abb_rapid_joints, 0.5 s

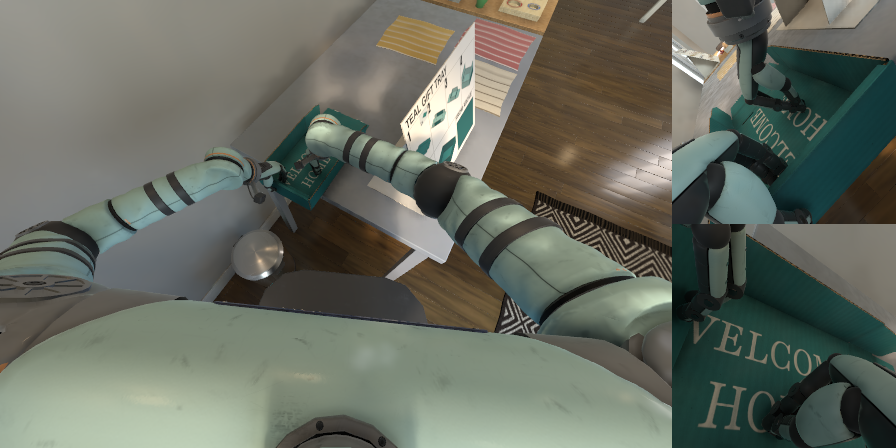R joints 67 -2 -65 46 64 -69 50, 506 112 813, -20 -12 -97, 83 51 -24, 0, tips 11 40 103, 17 37 104, 4 40 104. L joints 24 56 -42 113 54 -61 44, 433 218 835, 0 1 -100, -89 45 0, 25, tips 13 -24 104, 18 -61 105, 4 -62 105. Torso joints 296. Base. Head 6 63. Camera 88 7 1400, 39 4 -92, 10 -100 -1
T_ROB_R: MoveAbsJ [67.0,-1.6,-65.2,45.8,64.5,-68.8,50.0], vmax, fine, tool0;
T_ROB_R: g_MoveTo 0.0;
T_ROB_R: Set_thumb [10.8,39.8,103.2];
T_ROB_R: Set_index [17.4,36.9,103.6];
T_ROB_R: Set_middle [3.7,39.7,104.1];
T_ROB_L: MoveAbsJ [24.0,56.0,-42.2,112.5,53.6,-61.2,44.3], vmax, fine, tool0;
T_ROB_L: g_MoveTo 25.0;
T_ROB_L: Set_thumb [13.0,-24.0,103.6];
T_ROB_L: Set_index [17.9,-61.4,105.0];
T_ROB_L: Set_middle [3.5,-61.8,104.6];
Set_torso [295.8];
Set_base [0.0,0.0,0.0];
Set_head [5.7,63.0];

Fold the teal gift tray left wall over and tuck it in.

T_ROB_R: MoveAbsJ [66.7,-2.2,-65.5,44.1,64.0,-67.2,49.1], vmax, fine, tool0;
T_ROB_R: g_MoveTo 0.4;
T_ROB_R: Set_thumb [15.3,59.4,92.9];
T_ROB_R: Set_index [16.2,26.7,97.9];
T_ROB_R: Set_middle [3.7,34.7,101.1];
T_ROB_L: MoveAbsJ [24.1,55.9,-42.2,112.1,53.8,-60.9,44.0], vmax, fine, tool0;
T_ROB_L: g_MoveTo 5.1;
T_ROB_L: Set_thumb [14.0,-36.4,100.4];
T_ROB_L: Set_index [17.3,-51.8,103.0];
T_ROB_L: Set_middle [3.5,-56.6,104.0];
